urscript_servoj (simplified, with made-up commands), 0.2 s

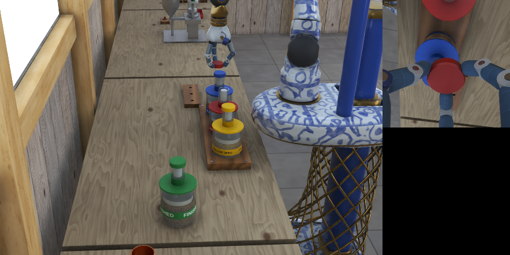R joints -73 -28 -85 129 -34 59 27, 341 -147 1044, 0 -2 -100, 95 -32 1, 41, tips 0 -29 146, 25 14 145, -24 14 145. Torso joints 578. Base. Camera 525 1693 1749, -4 -88 -47, -100 4 0
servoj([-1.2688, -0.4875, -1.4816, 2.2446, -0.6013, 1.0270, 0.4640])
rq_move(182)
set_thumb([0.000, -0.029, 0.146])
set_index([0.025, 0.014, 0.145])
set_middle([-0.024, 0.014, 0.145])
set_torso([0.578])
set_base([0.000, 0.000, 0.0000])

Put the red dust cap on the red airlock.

servoj([-1.2827, -0.4404, -1.3823, 2.3363, -0.5439, 0.9654, 0.5776])
rq_move(208)
set_thumb([0.000, -0.018, 0.142])
set_index([0.012, 0.005, 0.140])
set_middle([-0.013, 0.008, 0.141])
